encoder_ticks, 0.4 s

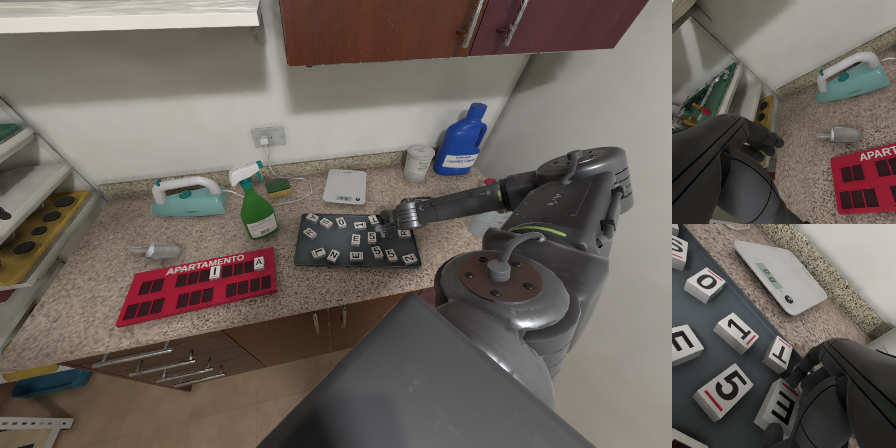R joints 66 95 -108 113 22 -41 94, 371 -499 941, 0 0 -100, 83 -55 0, 22, tips 13 15 91, 14 63 91, 5 37 55, -8 33 49, -18 33 45. L joints 132 43 -115 105 88 -68 62, 546 163 1296, 0 0 -100, -100 0 0, 81, tips 13 10 103, 18 -89 104, 3 -90 105, -11 -90 102, -24 -88 86. Torso joints 857. Base. Head -41 48. Camera 113 -54 1525, 50 -44 -75, -66 -75 0
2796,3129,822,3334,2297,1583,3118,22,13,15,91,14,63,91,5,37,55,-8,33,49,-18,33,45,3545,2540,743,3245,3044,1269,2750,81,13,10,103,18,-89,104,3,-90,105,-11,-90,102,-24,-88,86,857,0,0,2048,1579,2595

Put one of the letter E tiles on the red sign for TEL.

2802,3150,843,3352,2332,1573,3079,8,14,31,86,16,48,86,5,38,52,-8,34,48,-18,34,43,3545,2540,743,3244,3044,1270,2750,81,13,10,103,18,-89,104,3,-90,105,-11,-90,102,-24,-88,86,857,0,0,2048,1581,2595
